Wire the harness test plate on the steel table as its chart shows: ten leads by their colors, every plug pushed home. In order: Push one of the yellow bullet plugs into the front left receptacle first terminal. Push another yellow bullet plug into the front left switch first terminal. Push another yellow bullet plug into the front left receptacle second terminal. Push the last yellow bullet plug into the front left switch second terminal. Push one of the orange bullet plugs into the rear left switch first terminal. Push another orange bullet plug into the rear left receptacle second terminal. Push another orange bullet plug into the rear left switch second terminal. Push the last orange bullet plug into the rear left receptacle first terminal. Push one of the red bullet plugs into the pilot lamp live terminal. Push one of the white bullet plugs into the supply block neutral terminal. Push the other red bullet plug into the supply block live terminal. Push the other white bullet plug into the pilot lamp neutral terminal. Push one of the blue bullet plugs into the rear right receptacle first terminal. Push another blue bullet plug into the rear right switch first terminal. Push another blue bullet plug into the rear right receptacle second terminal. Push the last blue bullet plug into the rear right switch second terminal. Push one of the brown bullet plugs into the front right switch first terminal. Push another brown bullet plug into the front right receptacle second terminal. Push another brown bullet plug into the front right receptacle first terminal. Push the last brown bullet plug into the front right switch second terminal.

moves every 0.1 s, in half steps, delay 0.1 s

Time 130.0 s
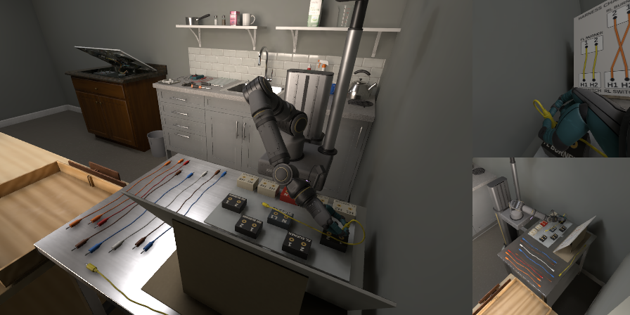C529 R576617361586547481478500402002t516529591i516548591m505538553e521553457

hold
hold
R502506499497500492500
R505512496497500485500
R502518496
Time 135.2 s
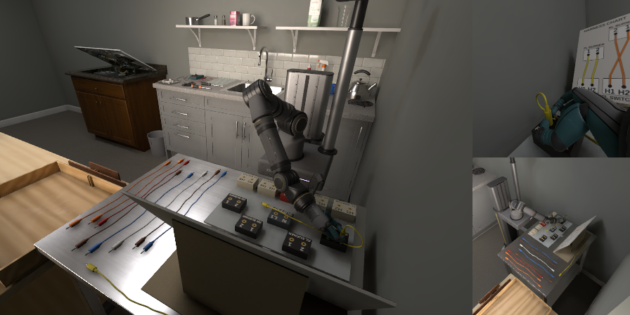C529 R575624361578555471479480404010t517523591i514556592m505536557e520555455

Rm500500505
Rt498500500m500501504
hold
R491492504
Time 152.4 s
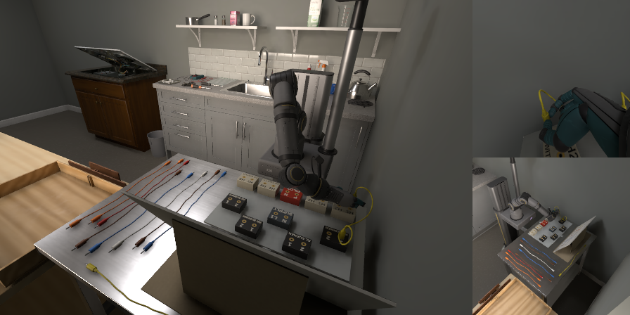C529 R592615389573550547554500416000t515529590i516545591m506538553e540545449

Rt501504499i501496498
Rt501504499i501496498
R500498500t500503502i500499502m499499509
hold
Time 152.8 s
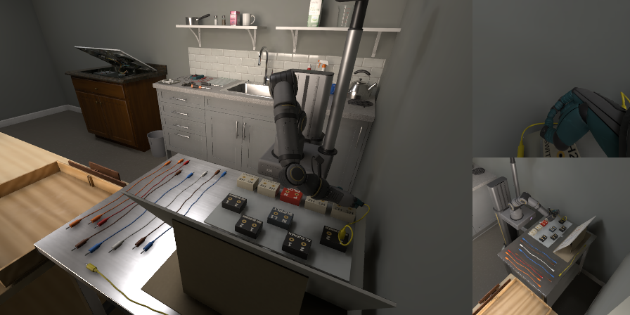C529 R592615389573550547554500416000t515532589i517542590m506537555e540545449

Rt499503501
Rt500504500i500499500
Rt500502499i500496498
Rm500500498
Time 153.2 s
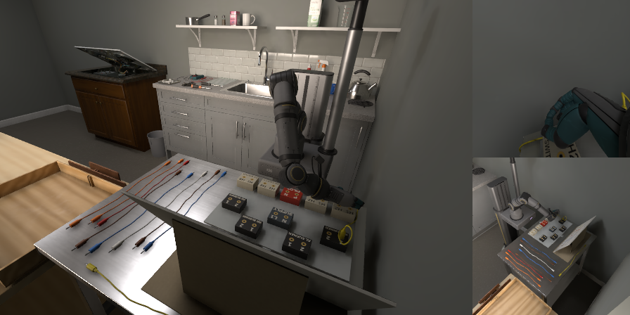C529 R592615389573550547554500416000t515534591i516543592m505537562e540545449

Rt501502499m500500497
Rt501502498i501497498
Rm500500498
Rm500500498
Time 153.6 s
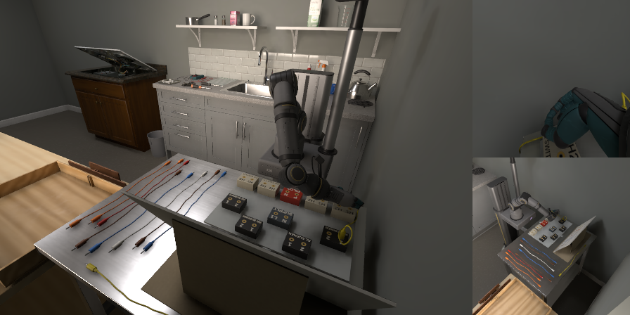C529 R592615389573550547554500416000t515533590i516542592m505537559e540545449

Rt500503499
R497496500t500502499i500499499
R497490500497500502500t500498500i499504500m500500501
R495480496493498510500t499491501i498511500m500500504
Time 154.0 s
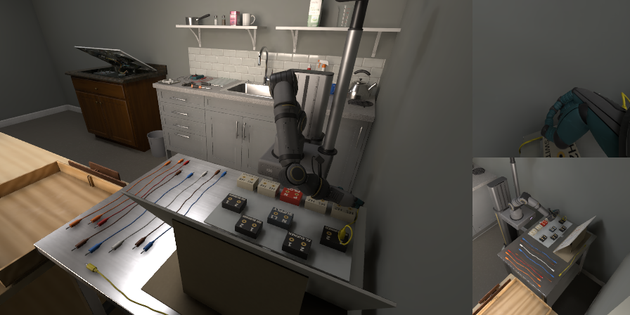C529 R592615389573550547554500416000t515533590i516542592m505537558e541545449

R492470489484496522500t500490501i498513500m500499504
R489466481474492536500
R485470472460490551500t500496500m500500502
R481478467451488565500
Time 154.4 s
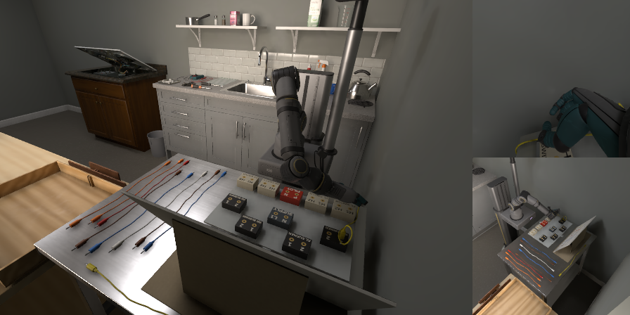C529 R590611387562567542557498418010t514524591i514556592m505536562e545540453

R478486462442486574500
R479490461442486576500
R480496462444486573500
R482502468449488566500
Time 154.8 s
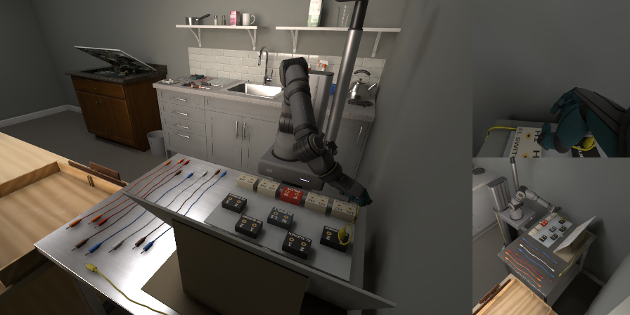C529 R586610381531592523563498423011t514523591i514556592m505536562e552534460

R484514474460490554500
R487522482471494538500
R493524490
R496520495
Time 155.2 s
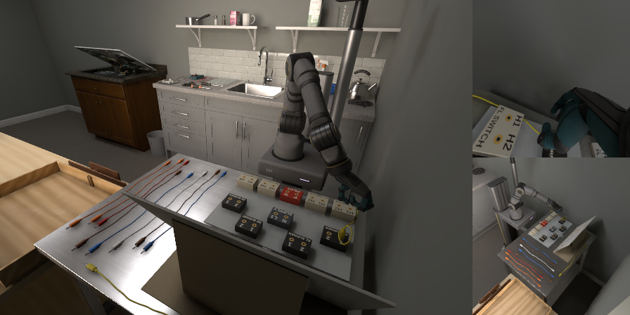C529 R583613376501600501568500426011t514523591i514556592m505536563e556532462

hold
R497506500498500501500
R498502501
hold
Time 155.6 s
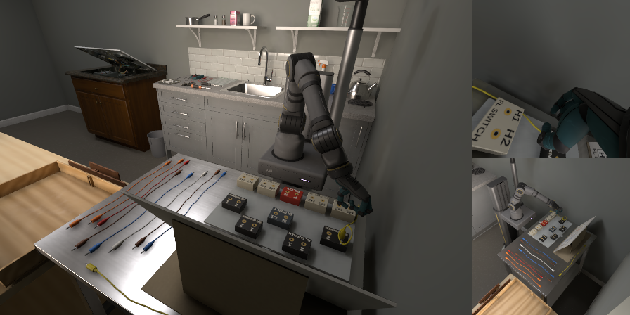C529 R583615375500600500568500426011t514523591i514556592m505536563e556532462

hold
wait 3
R499506498t500497500i500503500
R499514498500502500500
R499528496500504500500
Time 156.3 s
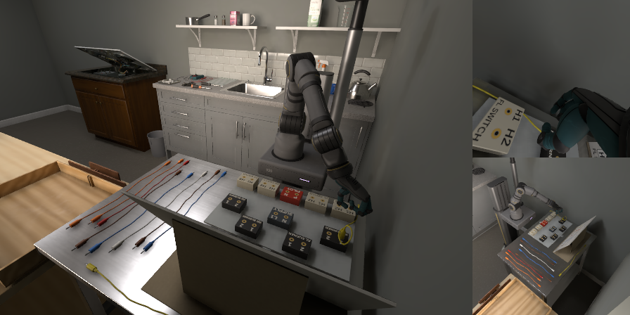C529 R583615375500600500568500426013t514522591i514558592m505536563e556532461

R499540496500506500500
R499550496500506500500
R498556494500506500500
R499550496
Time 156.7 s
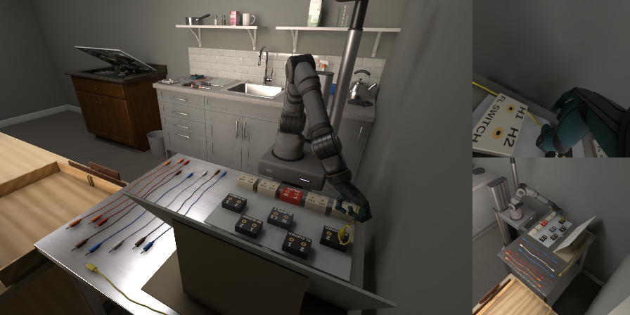C529 R583622375500600500566500425015t514520591i514559592m505537563e555534458

R499542496500504500500
R500534500
R498528501
R498522501
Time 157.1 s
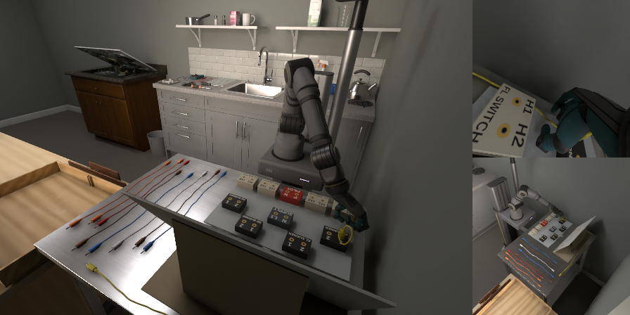C529 R584629374500600500564500423015t514520591i514559592m505537563e553537455

R497516500
hold
hold
hold
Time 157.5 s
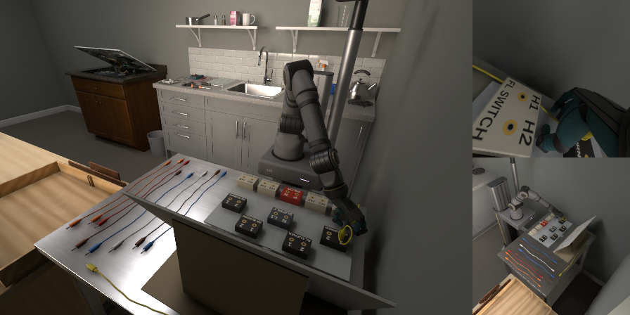C529 R583632374500600500564500423015t514520591i514559592m505537563e552537453

Rt500503500i500497500
Rt500505500i500495500
Ri500495500
Ri500495500
Ri501495500
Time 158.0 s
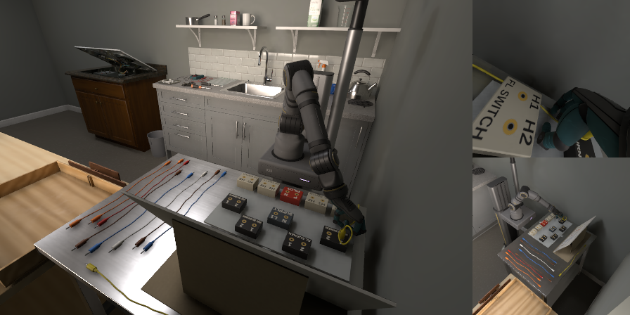C529 R583632374500600500564500423009t514524591i514555592m505536563e552537453

Rt501501500i501495500
Rt501502500i501495500
Rt500503500i500495500
Rt500503500i500495500
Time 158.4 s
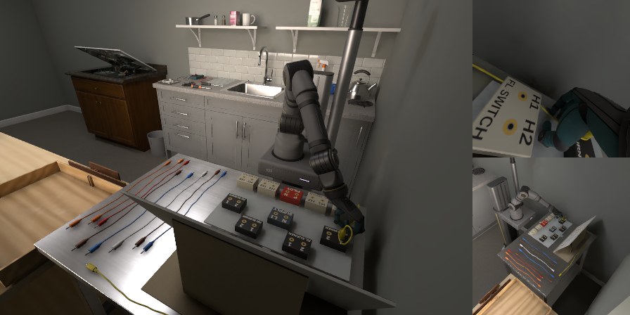C529 R583632374500600500564500423003t515527591i516548592m505536563e552537453

Rt500503499i501495499
Rt500504499i501495499
Rt500504500i501495499
Rt500504500i500496499
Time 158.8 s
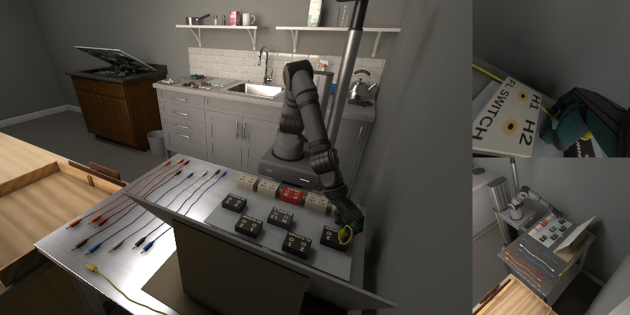C529 R583632374500600500564500423000t515530590i516543591m505536562e552537453

Rt500504500i500496499
Rt500505500
hold
Rt500502498
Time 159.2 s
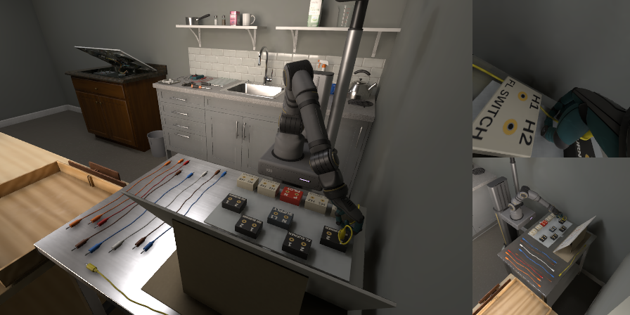C529 R583632374500600500564500423000t515533592i516541592m505536563e552537453

Rt501505496i502494496m500500498
Rt501509494i502491493m500500497
Rt501510494i502491493
Rm500500497
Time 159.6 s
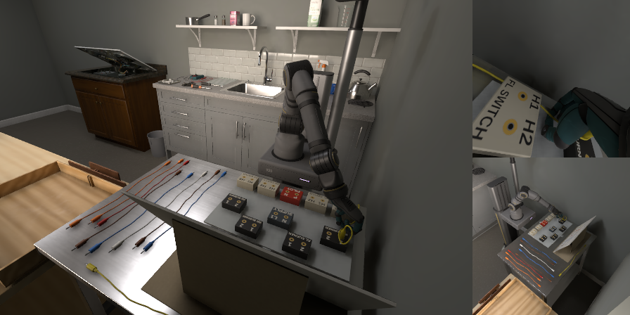C529 R583632374500600500564500423000t514533591i516541591m505537560e552537453

hold
R498494501m500500497
R498486501
R498470501t502510495m500500497
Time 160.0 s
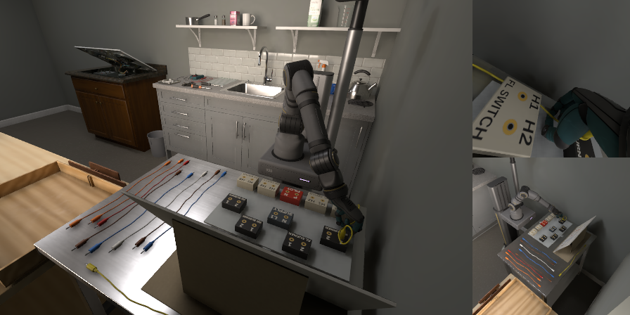C529 R583631374500600500564500423000t514533590i517541591m505537557e553537454

R500454500
R500448500m500500498
R500452500m500500498
R498466501m500501498
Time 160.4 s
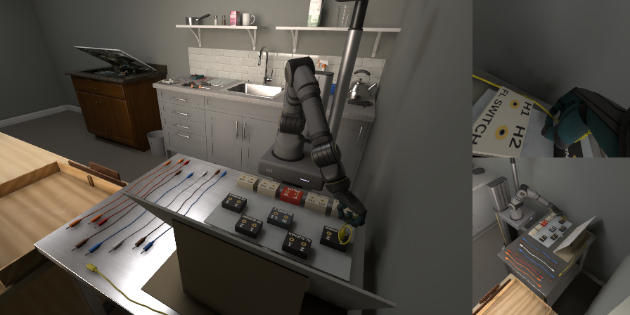C529 R584624374500600500564500423000t514534591i517541591m505537554e555535457

hold
hold
hold
hold
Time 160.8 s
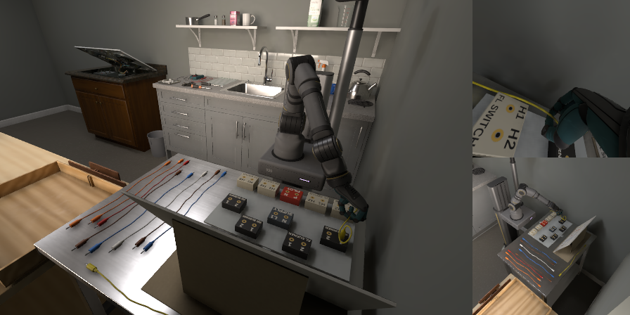C529 R584622374500600500564500423000t514533591i517541591m505538553e555534458

hold
hold
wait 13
R497482500
R497462500
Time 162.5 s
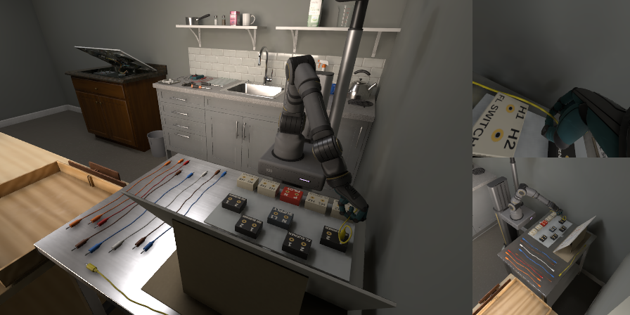C529 R584622374500600500564500423000t514533591i517541591m505538553e555534459

R499424498
R500390500
R500358500
R497342500
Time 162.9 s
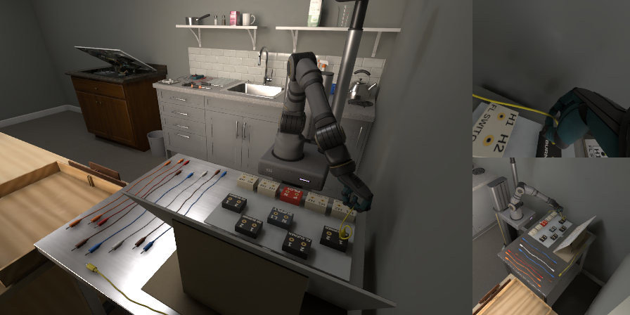C529 R584604374500600500564500423000t514534591i517541591m505538553e558531465

R497356500
R494386502502498499500
R485428506502494499500
R469462512502488499500
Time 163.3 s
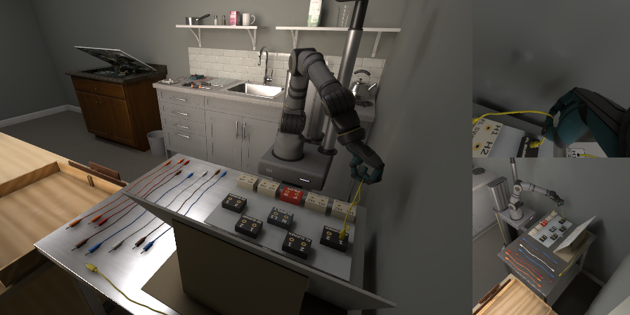C529 R583586374500600500565500424000t514534591i517541591m505538553e559529469

R443484524500476500500
R416494534500462500500
R383498547500448500500
R360498556500438500500
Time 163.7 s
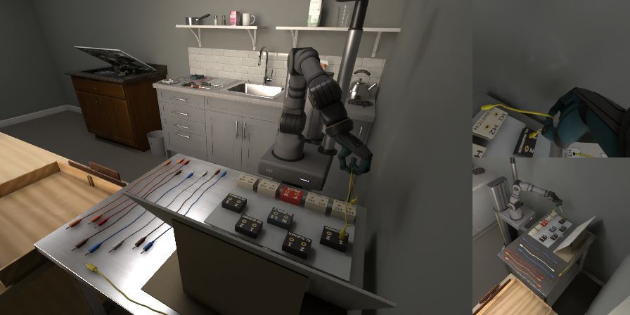C529 R569585380500600500579500439000t514534591i517541591m505538553e557529470

R344500563500430500500
R334500568502426499500
R333500569502426499500
R337500568502428499500
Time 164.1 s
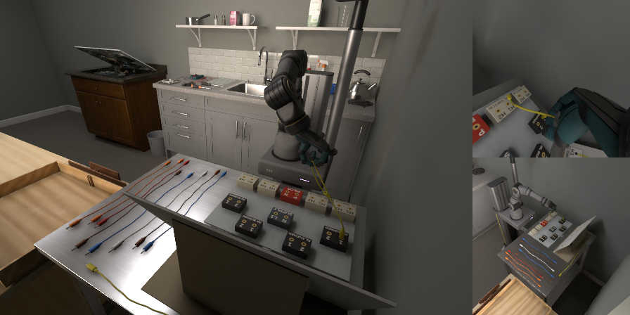C529 R544585390500600500597500475000t514534591i516541591m505538553e548531466

R355510562502436499500i502490493
R380526552502446499500
R410552540502460499500
R440576526500474500500
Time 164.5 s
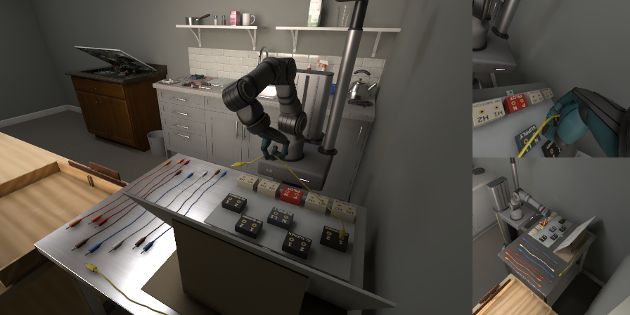C529 R525590398501600500600499504000t514534591i516541591m505538553e538537461

R468594513500484500500
R486598508
R497582502
R501562502
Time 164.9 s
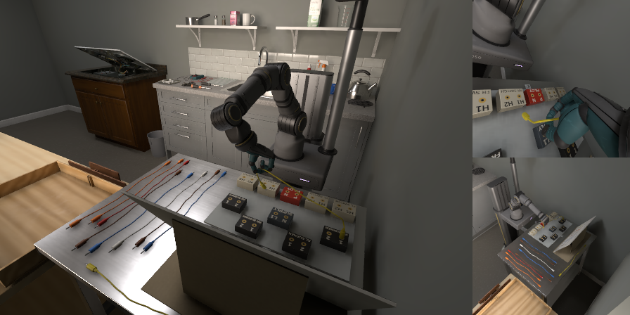C529 R522605399501600500600499509000t514534591i516541591m505538553e535540459

R502550499
R505546496
R510548493
R516550488e503510483
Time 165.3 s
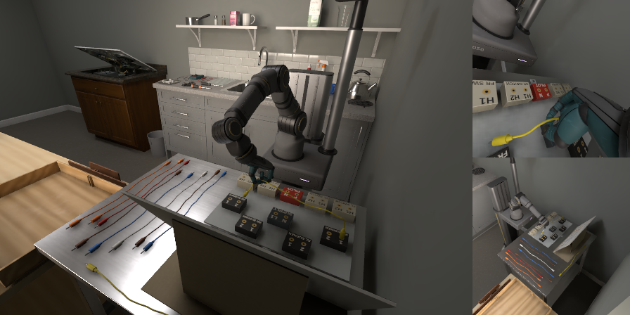C529 R523612398501600500600499509000t514534591i516541591m505538553e534542457

R523552484
R529552479
R532550477
R534544475
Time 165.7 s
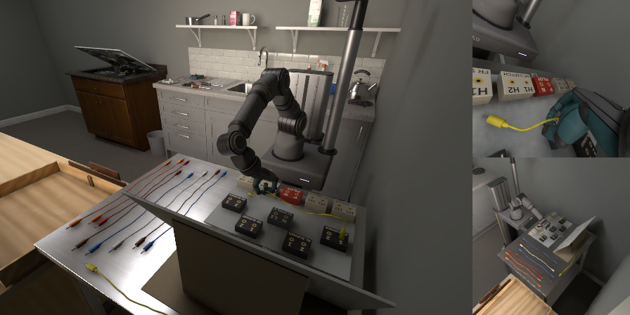C529 R527620396501600500600499509000t514534591i516541591m505538553e534544454

R531538478
R524530482
R519522489
R511514492
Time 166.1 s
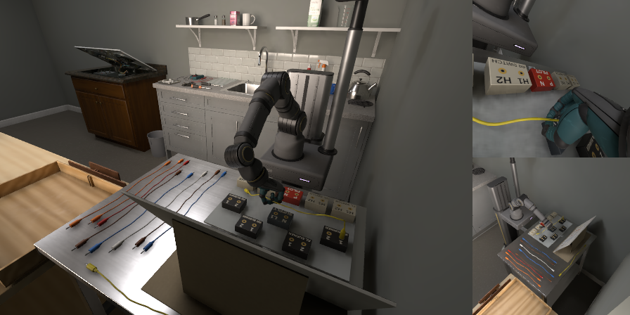C529 R532626392501600500600499509000t514534591i516541591m505538553e534546451

R506506495t501504497i501497496m500500502
Rt500494500i499508499m500500504
Rt500487500i498517500m500498507
Ri498516501m500499507
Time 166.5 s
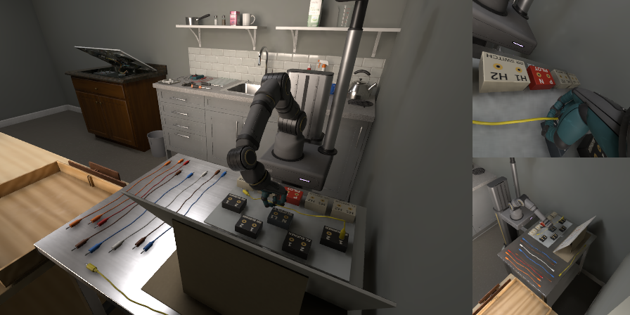C529 R533626392501600500600499509005t514527590i515552591m505536558e535546451

Rt500491500m500500505
Ri499504500
Rt500498500
Rm500500501
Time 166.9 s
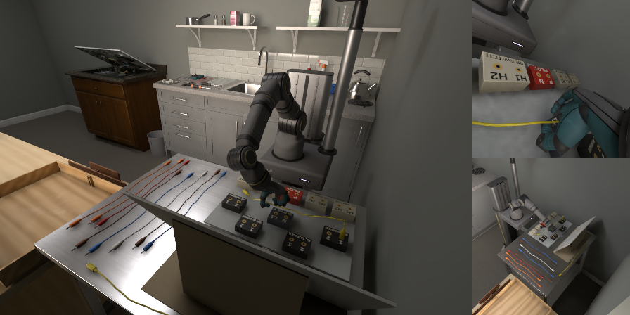C529 R533626392501600500600499509015t514521590i514559591m505537562e535546451

hold
hold
hold
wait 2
R497490502
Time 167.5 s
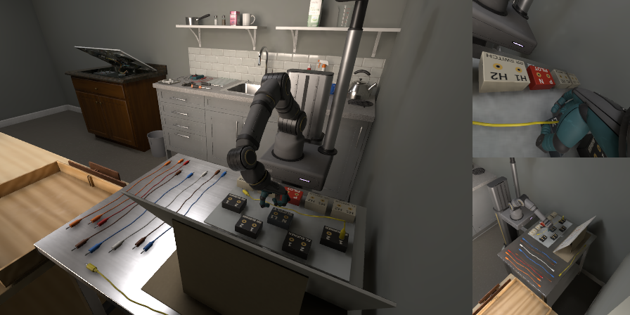C529 R533626392501600500600499509015t514520590i514559591m505537562e535546451

R494476505
R490456507
R487442509
R487444509
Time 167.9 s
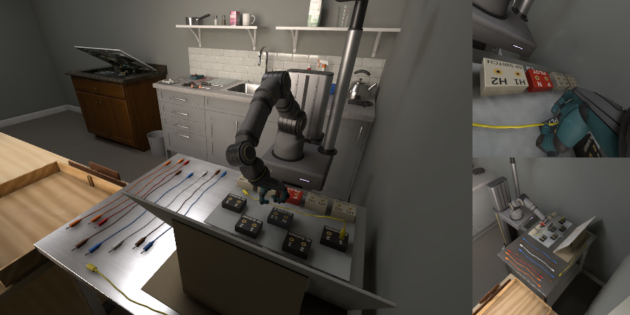C529 R531621393500600500600500509015t514520590i514559591m505537562e535544453

R490454507
R494472505
hold
hold
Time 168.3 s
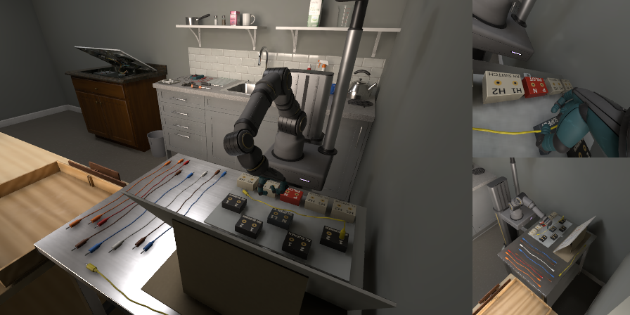C529 R530615393500600500600500509015t514520590i514559591m505537562e536543454

hold
hold
hold
hold
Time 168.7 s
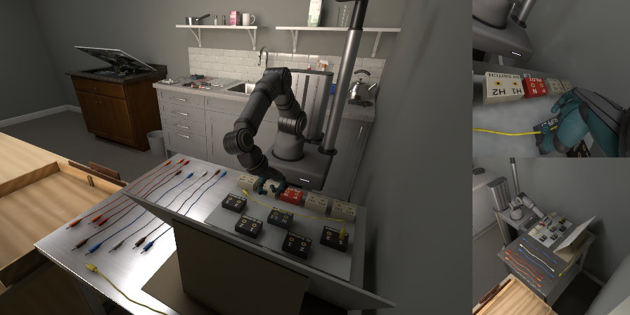C529 R530615394500600500600500509015t514520590i514559591m505537562e536543454

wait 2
R500492503504504502500t500501500i500499500
R499484508509508506500t500504499i500496499m500500499
R498474518521516512500t500501500i500499500m500499500
R497470527531524519500t500504499i500496499m500500499
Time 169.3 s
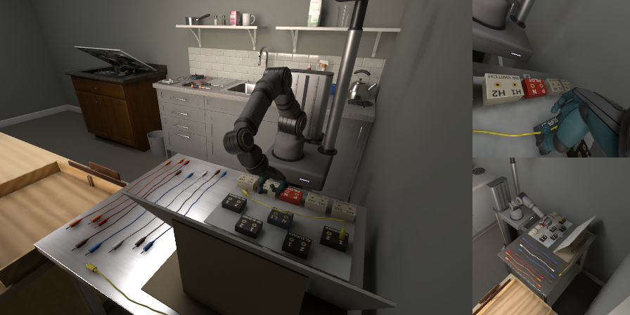C529 R530614394499600503600501507012t514522590i514557591m505537562e537542455

R497476537543536528500t500500501i500500501m500500501
R496486545551546537500t500501500i500498500m500501500
R491496553558558547500t500499501i500501501m500500501
R488502558563566556500t500499500
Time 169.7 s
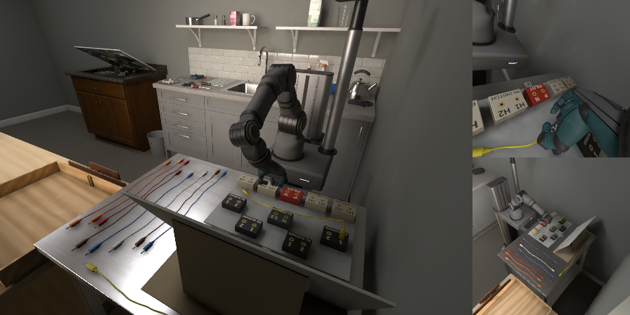C529 R529610401486595527598517489010t514523590i514556591m505537562e542539456

R486504559561574567500
R486504559555578573500
R484504553547580579500
R483504549538580581500
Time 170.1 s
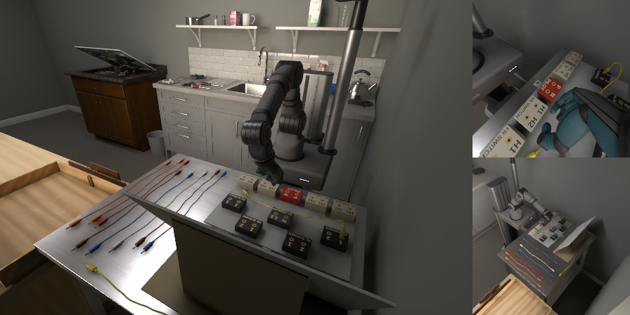C529 R527610412474573564574557465011t514523590i515556592m505536563e548537457

R482504543529578585500
R480504537519576588500
R476502532510574589500
R474502526500572589500
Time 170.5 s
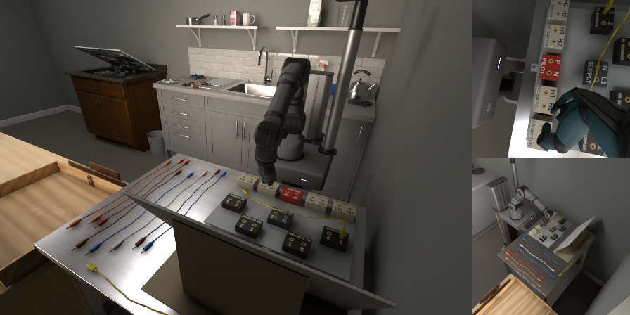C529 R523610420480547586513588455011t514523590i515556592m505536563e553535458

R472500520490568589500
R471498514480566588500
R469496508472562587500
R468496503463558586500
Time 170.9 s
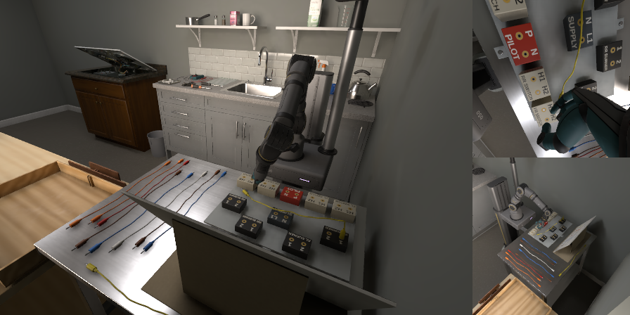C529 R519610423490547588454576454011t514523590i515556592m505536563e558533460

R468496496456552583500
R469496491450548578500
R471496487449542569500
R472498485449534559500
